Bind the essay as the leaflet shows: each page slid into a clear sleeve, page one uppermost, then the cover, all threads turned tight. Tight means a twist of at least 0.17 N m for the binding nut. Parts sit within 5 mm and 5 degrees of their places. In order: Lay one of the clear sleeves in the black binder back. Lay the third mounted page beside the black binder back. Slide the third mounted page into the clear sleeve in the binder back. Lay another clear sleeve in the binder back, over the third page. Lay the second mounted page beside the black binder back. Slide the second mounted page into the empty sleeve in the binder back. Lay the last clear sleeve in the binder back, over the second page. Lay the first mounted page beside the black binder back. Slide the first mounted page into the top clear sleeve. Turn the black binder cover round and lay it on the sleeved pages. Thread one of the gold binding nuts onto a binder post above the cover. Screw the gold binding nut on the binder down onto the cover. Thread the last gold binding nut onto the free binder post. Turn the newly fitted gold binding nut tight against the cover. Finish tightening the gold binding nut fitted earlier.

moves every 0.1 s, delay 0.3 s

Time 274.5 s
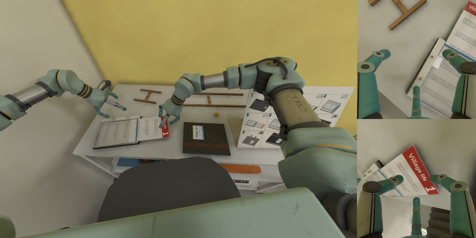C551 R484618346455589494556523421064t500460646i535520646m465520647e575544331 L415612366536589528588477459120t500568647i559466647m441466647e375552282 E492551

R503499499
L503498500
R502499499
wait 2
R500507500 L502506499500499500500
R498515500500499501500 L503514498
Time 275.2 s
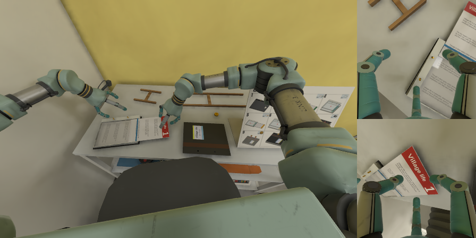C551 R484618346455589494556523421064t500460646i535520646m465520647e575544331 L416612367536589528588477459120t500568647i559466647m441466647e375552282 E492551

R495516499 L503518498
R492510498 L502516499
R490503498 L501510499
R489499497
R488497497
R486496497
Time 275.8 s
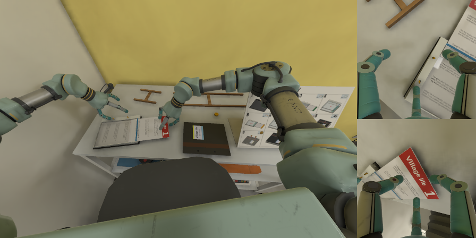C551 R483623347455589493557523421064t500460646i535520646m465520647e574547331 L416617366536589528589477460120t500568647i559466647m441466647e376555282 E492551

R483496497 Lm498500500
R479498496i497498500
R475498496i495495500 L502502499500500499500m497501500
R474499495i492493500 Lm497502500
R480499496i491492500
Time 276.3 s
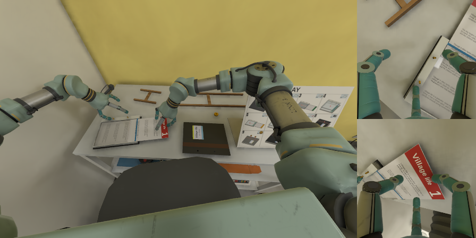C551 R478622346455589493557522421067t500460646i539524646m465520647e568547333 L415618367535589528589478460119t500568647i559466647m443465646e376555283 E492551

Ri489490500 Lm498505501
Ri486487499 Lm500507502
Ri484485498 Lm501508502
Ri483484498 Lm502509502
Ri481482497 Lm502510502
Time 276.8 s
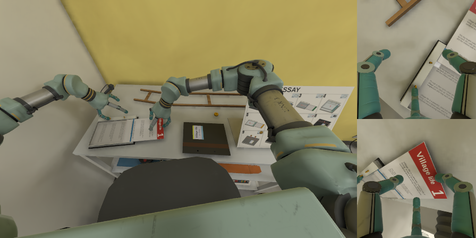C551 R471622345457590493557522421071t500460646i543528647m465520647e562547333 L415618367534590528589479459123t500568647i559466647m440460645e376555283 E492551

R497501498i480481497 Lm503511503
R503503497500500503500i489491497 Lm501511502
R505501497i495496498
R502500496500500503500i498498499 Lm500509501
R495498497i501500500
